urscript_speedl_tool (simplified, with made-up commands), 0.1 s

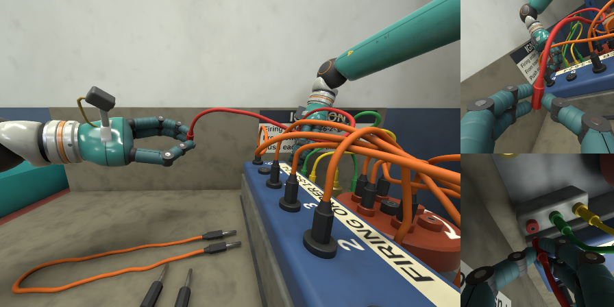R 179 110 407, -36 93 -10, -18 -18 -97, 0, tips 0 -8 143, 12 9 146, -12 7 145. L -88 44 297, 85 6 52, 40 58 -71, 9, tips 0 13 146, 12 -12 147, -12 -14 146. Base. Head -4 13. Camera 1069, 0 23 97, 100 0 0

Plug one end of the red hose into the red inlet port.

right: speedl(in_tool([0.000, 0.000, 0.000, 0.00, 0.00, 0.00]), a=5)
right: rq_move(255)
right: set_thumb([0.000, 0.000, 0.000])
right: set_index([0.000, 0.000, 0.000])
right: set_middle([0.000, 0.000, 0.000])
left: speedl(in_tool([0.000, 0.000, 0.000, 0.00, 0.00, 0.00]), a=5)
left: rq_move(255)
left: set_thumb([0.000, 0.000, 0.000])
left: set_index([0.000, 0.000, 0.000])
left: set_middle([0.000, 0.000, 0.000])
set_base([0.000, 0.000, 0.00])
set_head([0.00, 0.00])
